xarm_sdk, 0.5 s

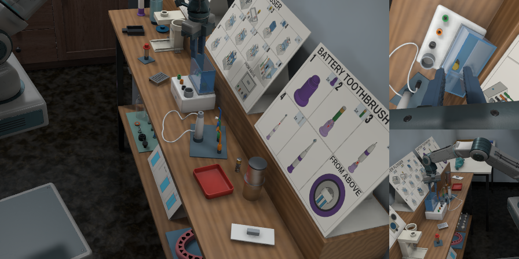R 661 -179 992, 5 -2 -100, 96 29 4, 24. Base. Camera -163 -1330 1811, 46 63 -63, 84 -54 8
arm.set_servo_cartesian([661.3, -178.8, 992.3, 177.6, 2.1, 106.6])
arm.set_gripper_position(188)
base.move(0.0, 0.0, 0.0)

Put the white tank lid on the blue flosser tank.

arm.set_servo_cartesian([650.1, -174.6, 1002.2, 177.0, 5.6, 144.2])
arm.set_gripper_position(373)
